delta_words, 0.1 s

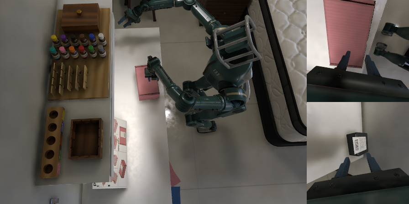R -207 1370 1114, -77 58 -26, -55 -82 -19, 50. L 16 1382 683, 1 100 1, 100 -1 4, 45. Base. Camera 1514, 1 93 35, 100 -1 0

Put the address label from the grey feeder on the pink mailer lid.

R right 0 tipaway 0 L left 17 up 21 near 11 tipaway 0 close 17 B500500500
